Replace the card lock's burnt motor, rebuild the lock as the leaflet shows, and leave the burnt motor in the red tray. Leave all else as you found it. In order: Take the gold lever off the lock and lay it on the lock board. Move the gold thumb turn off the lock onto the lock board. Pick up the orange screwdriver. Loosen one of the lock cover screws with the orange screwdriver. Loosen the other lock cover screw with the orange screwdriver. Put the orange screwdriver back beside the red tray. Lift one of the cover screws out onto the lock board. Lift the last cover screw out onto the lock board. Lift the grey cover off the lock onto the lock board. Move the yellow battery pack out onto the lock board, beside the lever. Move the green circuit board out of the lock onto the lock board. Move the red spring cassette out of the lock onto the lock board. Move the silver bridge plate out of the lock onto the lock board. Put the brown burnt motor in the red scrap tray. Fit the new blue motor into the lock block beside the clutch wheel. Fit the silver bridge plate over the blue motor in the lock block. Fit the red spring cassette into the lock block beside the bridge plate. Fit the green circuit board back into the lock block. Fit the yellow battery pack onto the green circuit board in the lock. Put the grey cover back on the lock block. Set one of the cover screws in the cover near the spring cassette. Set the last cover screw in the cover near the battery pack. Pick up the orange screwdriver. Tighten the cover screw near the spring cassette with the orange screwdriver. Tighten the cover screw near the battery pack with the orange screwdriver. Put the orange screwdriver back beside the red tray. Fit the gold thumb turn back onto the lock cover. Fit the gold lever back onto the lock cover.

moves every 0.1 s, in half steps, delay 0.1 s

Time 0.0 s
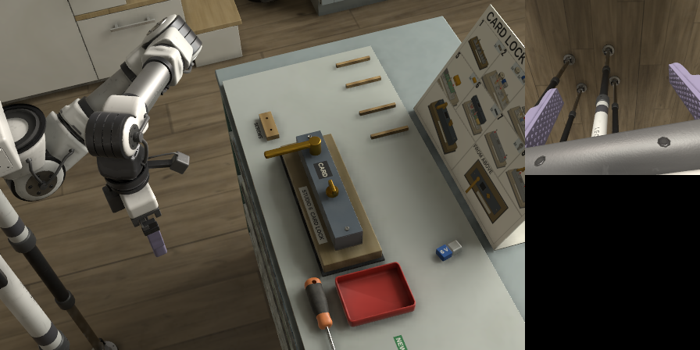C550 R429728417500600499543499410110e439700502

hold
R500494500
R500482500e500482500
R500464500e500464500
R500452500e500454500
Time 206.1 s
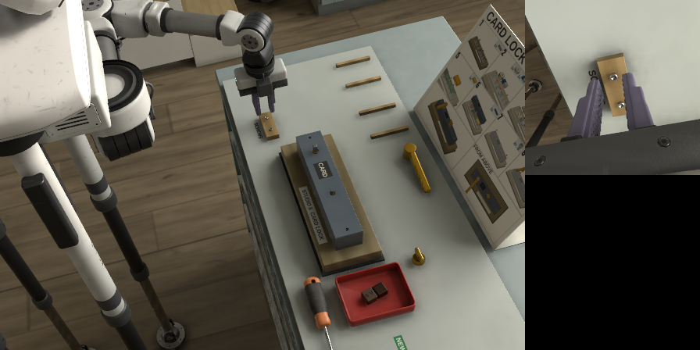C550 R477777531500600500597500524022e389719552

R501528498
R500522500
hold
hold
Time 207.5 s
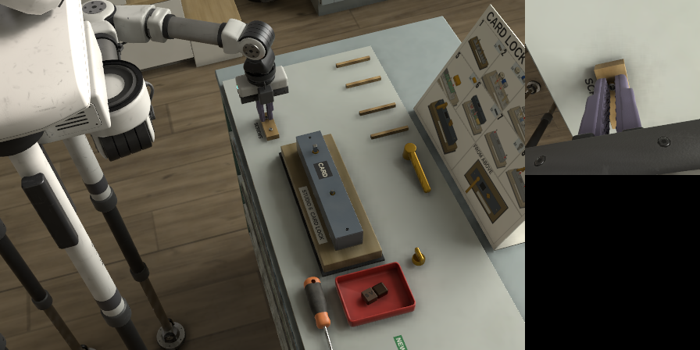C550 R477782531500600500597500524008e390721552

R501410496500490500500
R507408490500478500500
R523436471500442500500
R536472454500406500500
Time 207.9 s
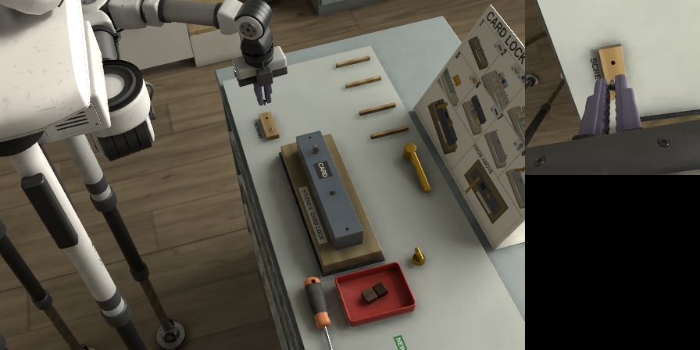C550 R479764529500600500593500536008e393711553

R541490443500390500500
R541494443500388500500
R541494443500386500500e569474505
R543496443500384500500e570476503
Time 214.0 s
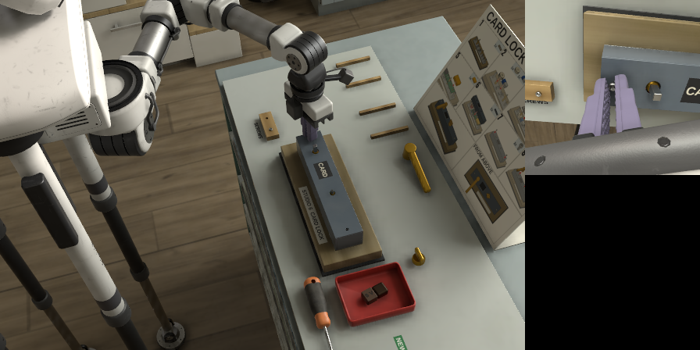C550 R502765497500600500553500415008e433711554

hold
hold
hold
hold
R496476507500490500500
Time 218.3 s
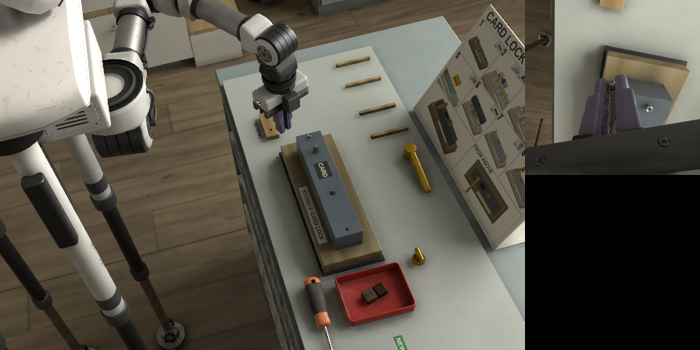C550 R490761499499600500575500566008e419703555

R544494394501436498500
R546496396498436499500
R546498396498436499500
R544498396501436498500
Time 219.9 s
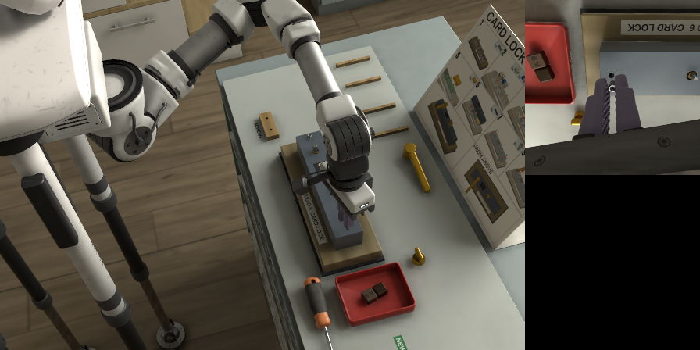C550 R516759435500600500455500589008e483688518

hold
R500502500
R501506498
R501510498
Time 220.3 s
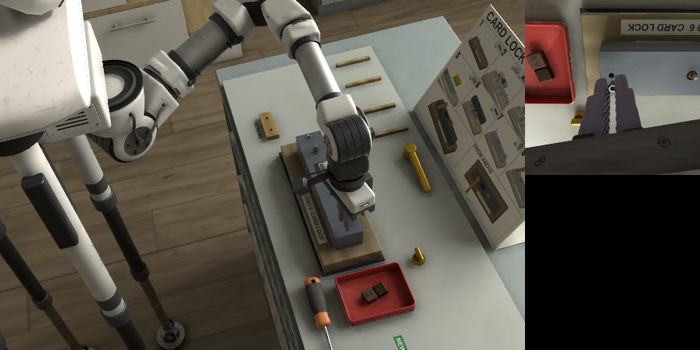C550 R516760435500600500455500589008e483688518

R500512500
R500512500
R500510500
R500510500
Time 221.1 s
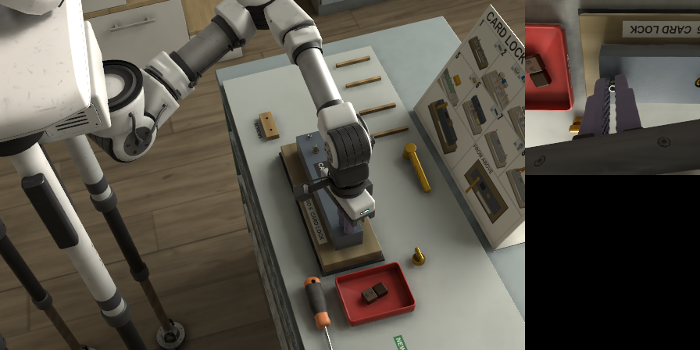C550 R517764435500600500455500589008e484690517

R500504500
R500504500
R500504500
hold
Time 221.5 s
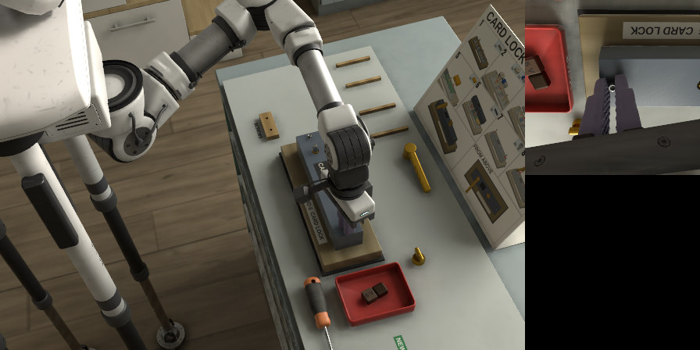C550 R517765435500600500455500589008e484690517

hold
R500504500498544499500
R500504500498588499500
R500504500500608500500
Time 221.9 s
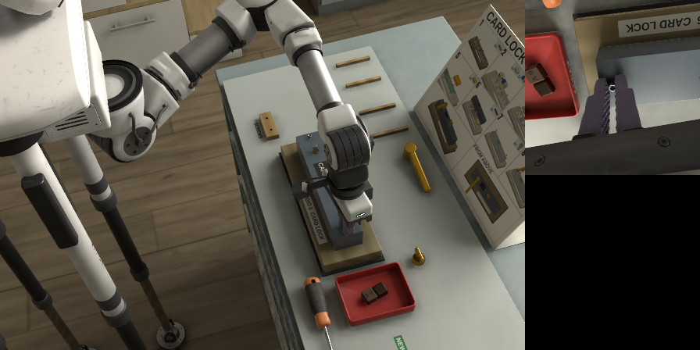C550 R517765435500600500484500599008e484692518

R500504500500610500500
R500504500500610500500
R500504500500610500500
R501504498499610502500e505530505
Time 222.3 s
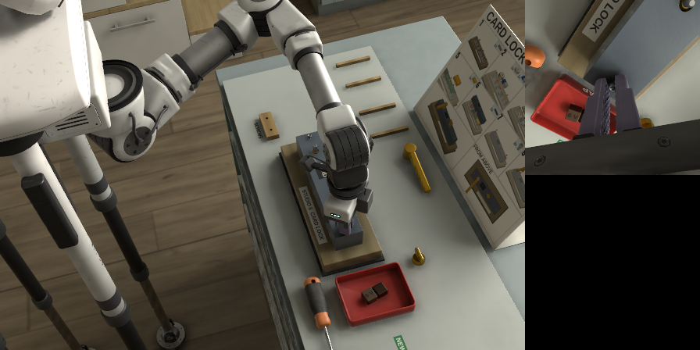C550 R517765435501600500559500581008e485696519

R501504498499610502500
R501504498499610502500
R501504498500610500500
R501504498500610500500
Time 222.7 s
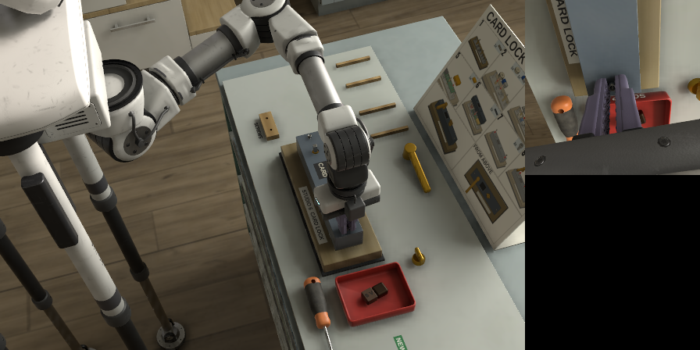C550 R517765435500600500599500514008e486701520

R501504498499610502500
R501504498499612502500
R499504498499612502500
R499504498499610502500
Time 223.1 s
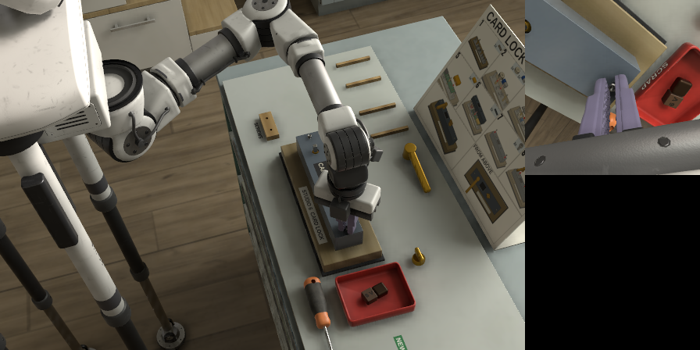C550 R517765435500600500579500438008e486703520

R499504498499610502500e501522504
R499504498499610502500
R499504498499602502500
R499504498499566502500
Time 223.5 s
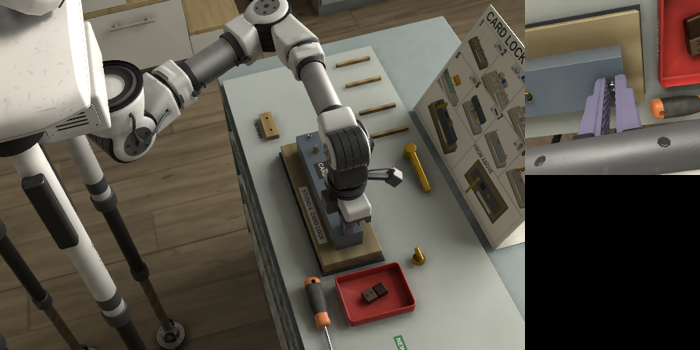C550 R517765435500600500521500402008e486706520

hold
R499504498500506500500
hold
R499504498498502499514
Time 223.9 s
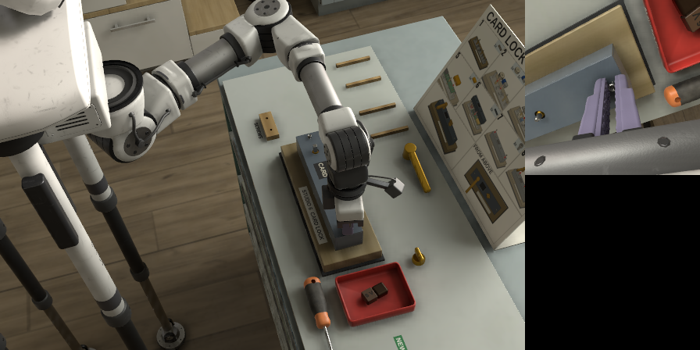C550 R517765435500600500501500400008e486707520

R499502498
R499500498499500502500
hold
hold
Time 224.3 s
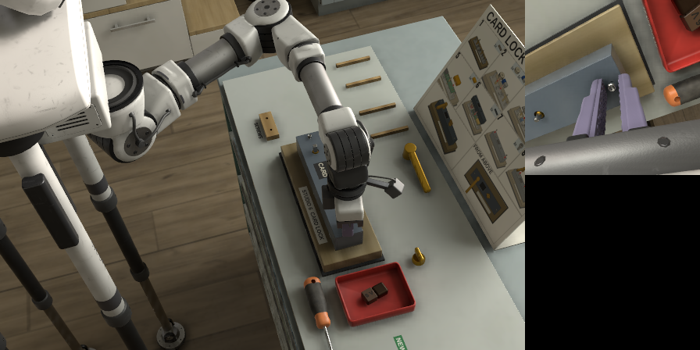C550 R517765434500600500501500400022e487707520

hold
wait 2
R497474497500492500500
R493454490500478500510
R482472474501448498500
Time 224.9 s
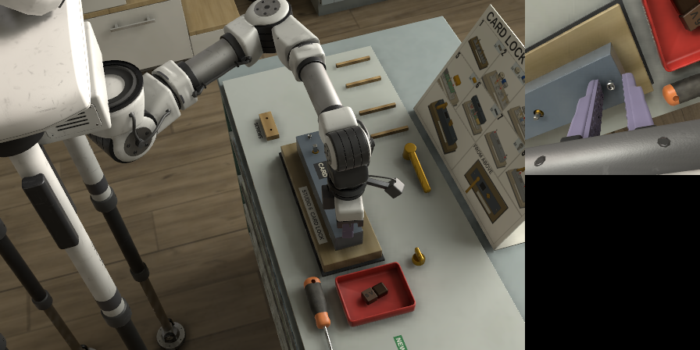C550 R516762434500600500506500400022e487704519

R472508459500418500518
R465528453500402500500
R466532451500400500512
R466532451500400500500
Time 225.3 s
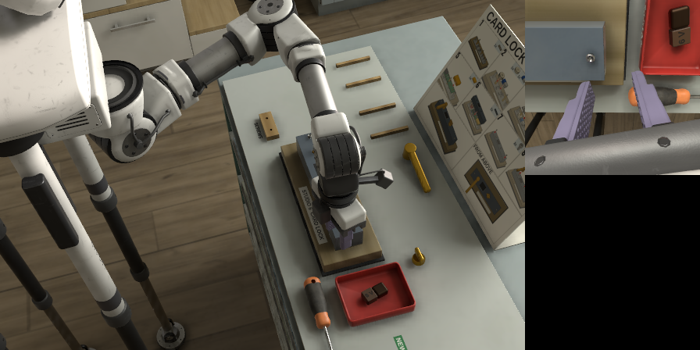C550 R510763425500600500561500421046e491702512

R464532450498400499500
R465530453499400498500e522502458
R467530453501402498500e523504455
R470526458500414500500e520504458
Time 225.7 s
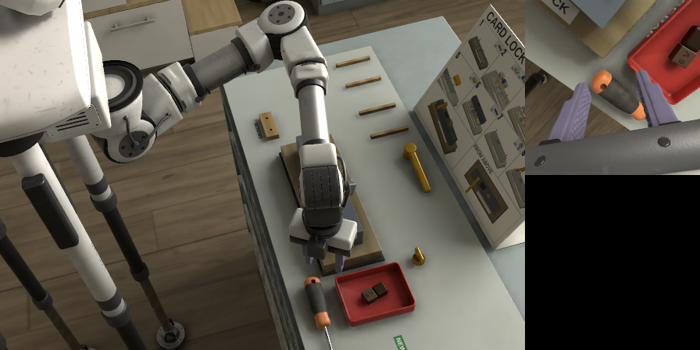C550 R503770415501600500598499482048e496702503

R476520466498432499500
R486512482498460499500
hold
hold
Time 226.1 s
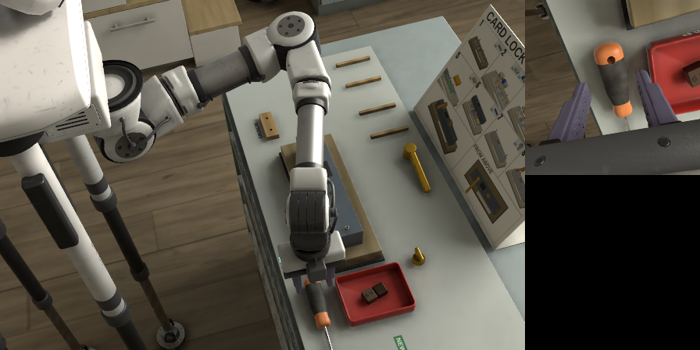C550 R499774409500600500597500523048e498702499

hold
R501520502500504500500
R503538503500506500500
R501546502
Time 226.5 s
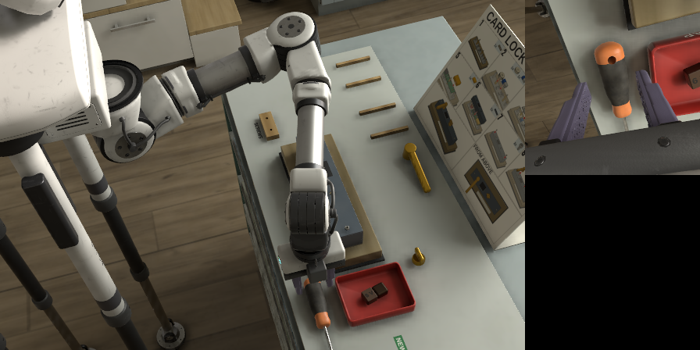C550 R499776409500600500598500521048e498704499

R502540501500502500500
R500530500
R500520500
hold
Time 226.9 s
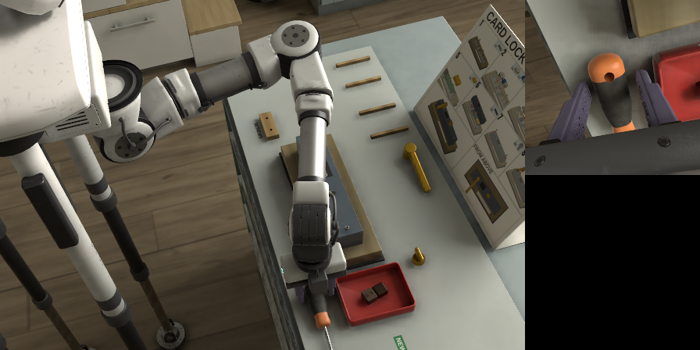C550 R499784410500600500598500520048e498707498

R500502500
R498500499500500500475
hold
hold
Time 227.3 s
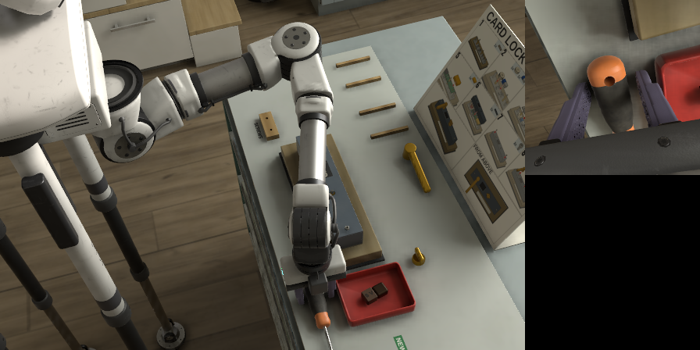C550 R499785410500600500598500520048e499708498

hold
hold
hold
hold
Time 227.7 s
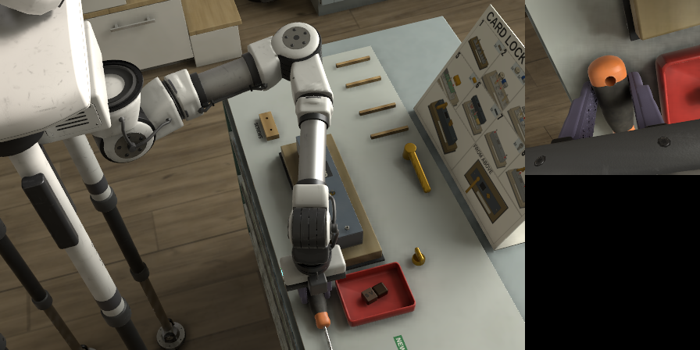C550 R499785410500600500598500520033e499708498

hold
R502468501
R501434504
R499414518502500501500
R496412536506500502500
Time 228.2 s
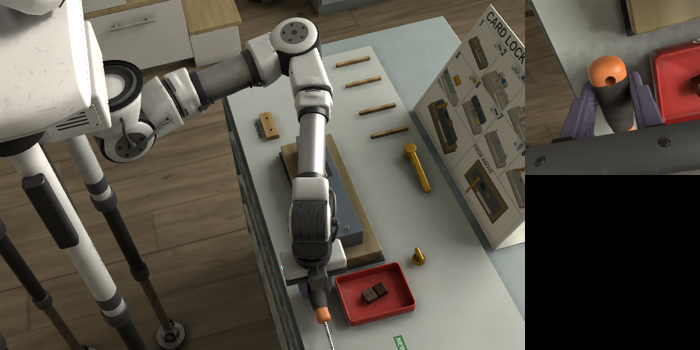C550 R499778410500600500598500520033e498704499

R489434568510500503500
R485462598513498504500
R483478612517498505500e452480574
R483480612517498505500
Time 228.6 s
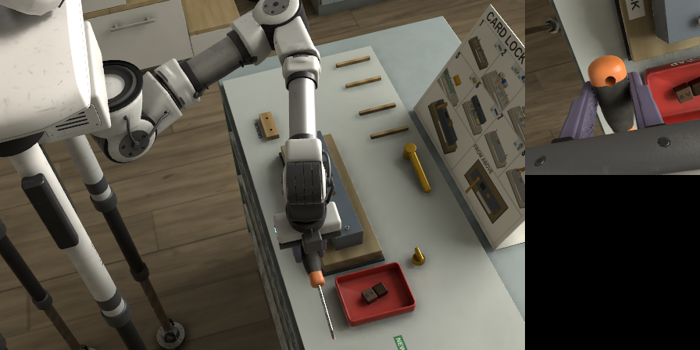C550 R497764423499600506598500520033e491695510

R484480610517500505500
R484478610517500505500
R484478610517498505500
R486480610517498505500
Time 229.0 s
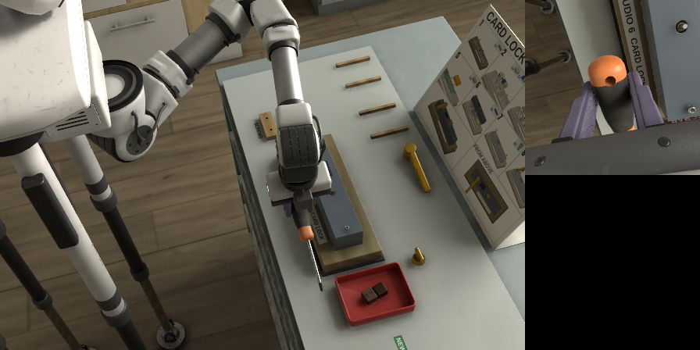C550 R493759450496598520598500520033e475689527

R486480610517500505500
R484480608515500504500
R485480606516498502500
R485480606518498503500e422486541
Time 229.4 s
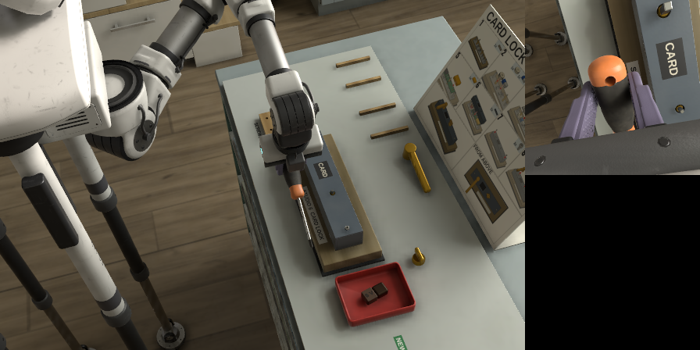C550 R490755473493595531598501521033e458685539

R485480604517500505500e424490535
R485480604517500505500e423490530
R485480604518498503500
R486482602516498502500
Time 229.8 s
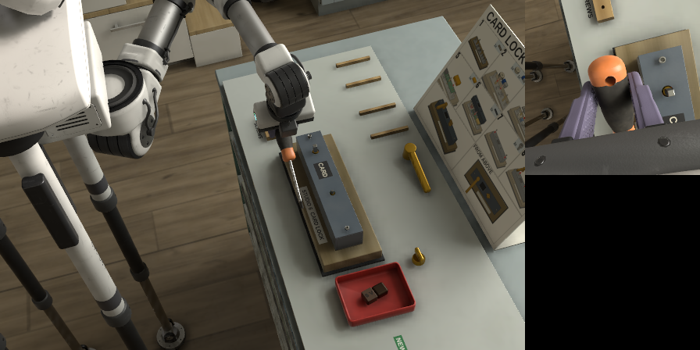C550 R487751495490590542598501522033e441682545

R486482602516500502500
R486482602517500505500
R487482600517500505500
R489482599516500502500
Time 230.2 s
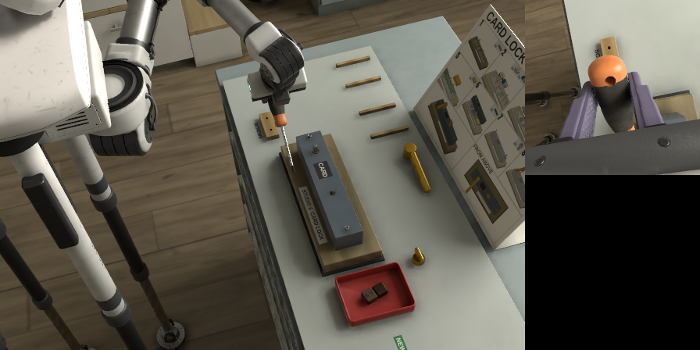C550 R484747517487584553597501523033e426679548

R487488598516500502500
R487500590516500502500
R492534558512500501500
R499560518504500501500
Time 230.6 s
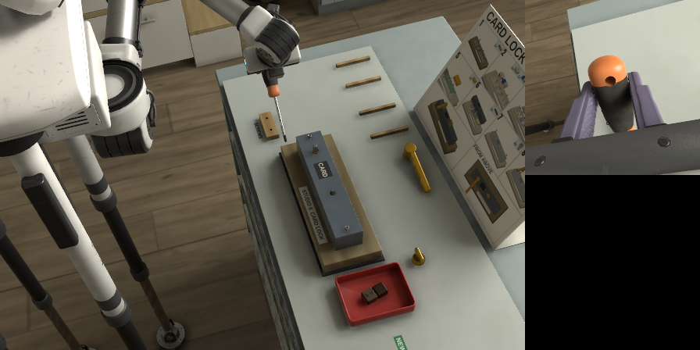C550 R481746537485577562597500523033e416679548

R508538477490500497500
R513498452481500495500e506518508
R512476449477500494500
R510476457475500493500
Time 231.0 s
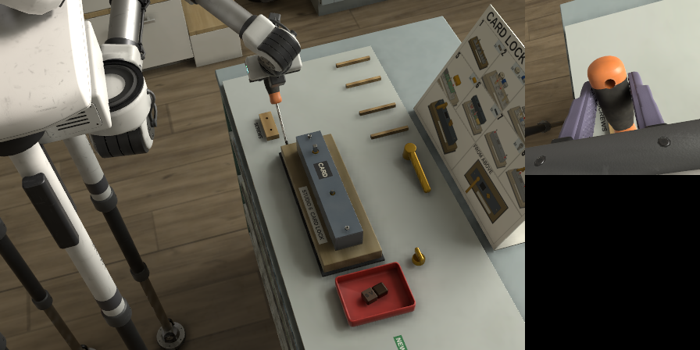C550 R482751532487582556597500523033e418683550

R510478465476498495500
R510478465476500495500
R510480463474500495500
R508482463475500493500
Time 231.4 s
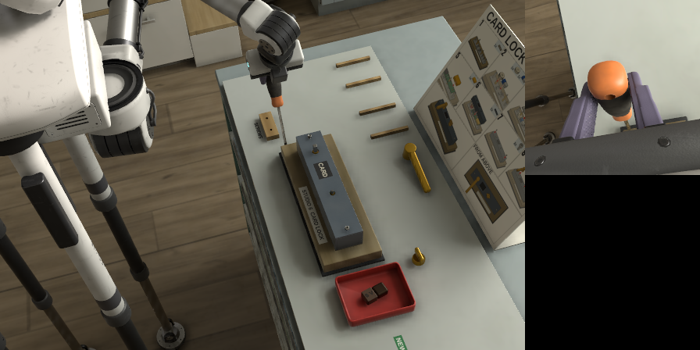C550 R484746524490590542597500523032e416685551

R508484463475500493500
R509484461474500495500
R511486461474500495500
R511488461474500495500
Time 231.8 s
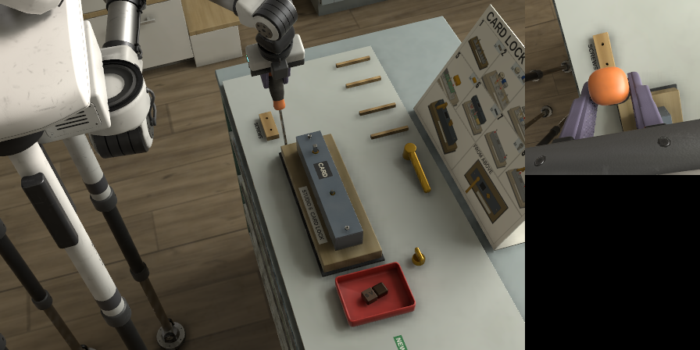C550 R486742516494597525597500523032e415688552

R509492459474500495500
R509492459475498493500
R509494459475498493500
R510496463477500494500
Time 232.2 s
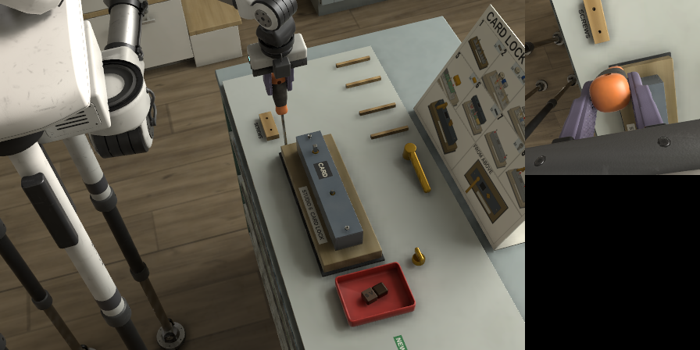C550 R488741509497599511597500523032e415691553

R506498477485500496500
R503500490492500498500
hold
hold
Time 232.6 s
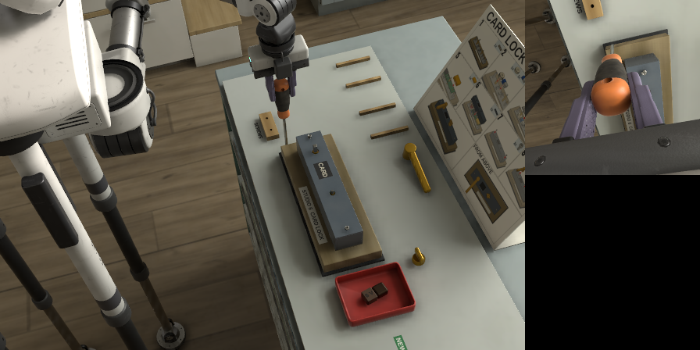C550 R489740504500600501597500523031e415695554

R497478510
R496454522
R495436524
R498434514500494500500
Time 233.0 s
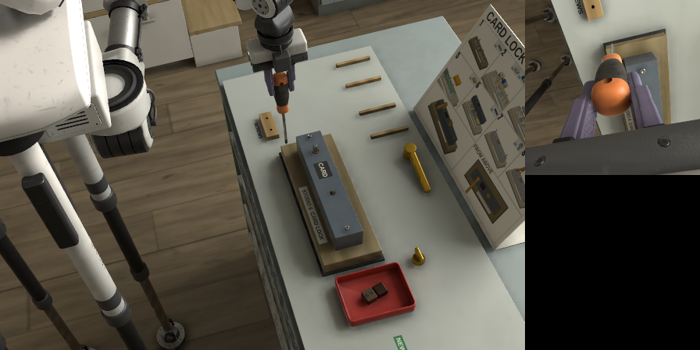C550 R489734507501600499597500523031e412693553

R503454503499466502500
R510478493501434502500
R514488487502408501500
R517488484502394501500e507450481
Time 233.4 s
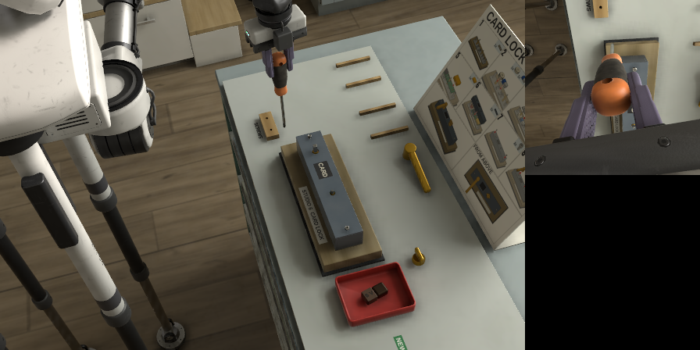C550 R489726507500600499589501546031e412686551

R519488485500390500500e516470488
R519490485501388498500e523486492
R519490485502388499500e528496497
R517488482502388501500e530496498
